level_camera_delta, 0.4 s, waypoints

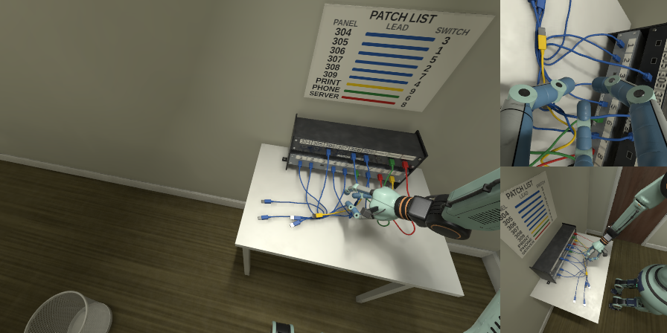R 324 605 351, -43 69 59, 33 -48 81, 25, tips 0 -20 146, 17 10 147, -18 11 146. Base. Camera 758, 0 78 62, 100 0 0

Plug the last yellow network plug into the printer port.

R469532487510447489500t500500500i500500500m500500500 B500500500
